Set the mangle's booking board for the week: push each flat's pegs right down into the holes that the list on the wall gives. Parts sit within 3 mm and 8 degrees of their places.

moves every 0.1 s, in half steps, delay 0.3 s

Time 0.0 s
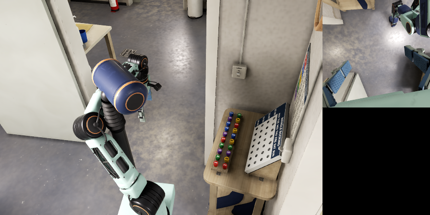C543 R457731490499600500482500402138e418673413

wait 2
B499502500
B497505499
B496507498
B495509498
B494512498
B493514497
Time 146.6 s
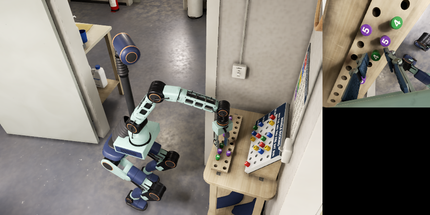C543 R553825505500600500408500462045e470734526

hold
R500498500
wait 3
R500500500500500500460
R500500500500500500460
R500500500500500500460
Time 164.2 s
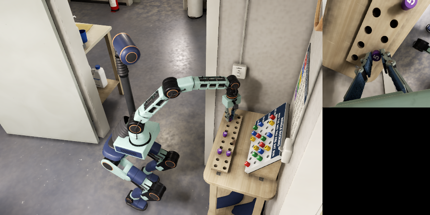C543 R575824557500600500407500462024e488743544

R498442500498500494500
R500424494492500484500
R508424482488500472500
R520434468486500466500
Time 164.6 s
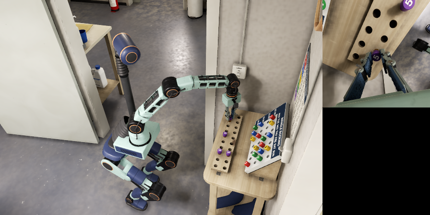C543 R575820557501600499407501462024e487743545

R530450452486500466500
R538464446486500466500
R540468442484500466500
R542470442484500466500
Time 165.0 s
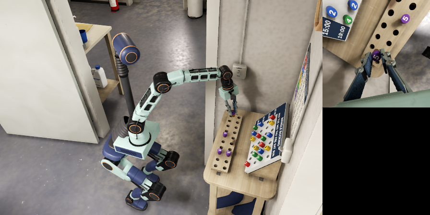C543 R578805552522597490409517461024e476735546

R542472444486500464500
R544472442486500464500
R546474440486500464500
R548484442486502466500
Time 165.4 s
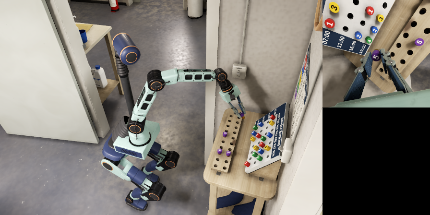C543 R587798539546587480416535458024e468730546

R550492444486502466500
R550508456488500472500
R542518472490500478500e522510504
R524514486494500488500e516508504
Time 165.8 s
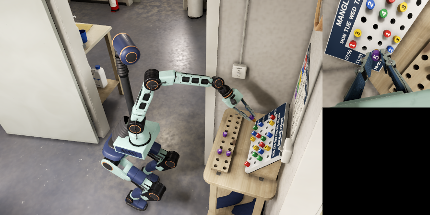C543 R597794526566569472427551454024e464728546

R508508496
hold
hold
R512510494
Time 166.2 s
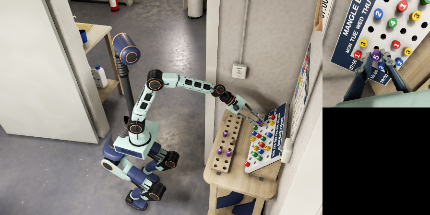C543 R604796521575558468434557451024e467730547

R524520488
R526524486
R522516490500500498500
R522514490
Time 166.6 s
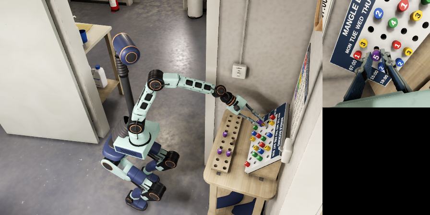C543 R606798520575559468434557451024e468730547

R522518490
R524520490
R524522488
R520518490
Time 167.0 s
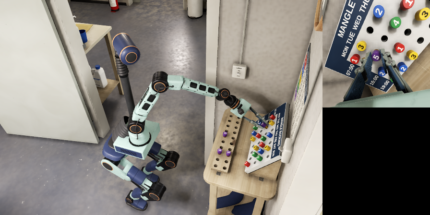C543 R611802518575558468435557451024e474733546

hold
R506508496
R500502500
R498502500
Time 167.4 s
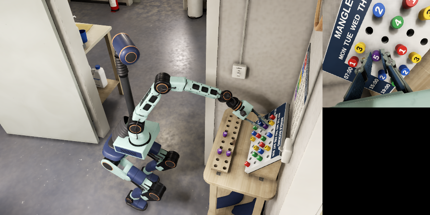C543 R614804517575558468435557451024e478736545

hold
hold
R500502500500500502521
hold
hold
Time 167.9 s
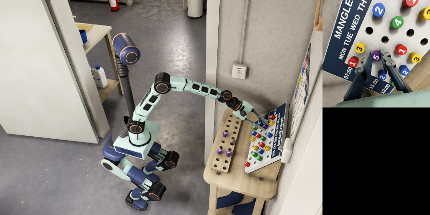C543 R614804517575558468435557450024e477735546

hold
hold
hold
R488490504502500502500
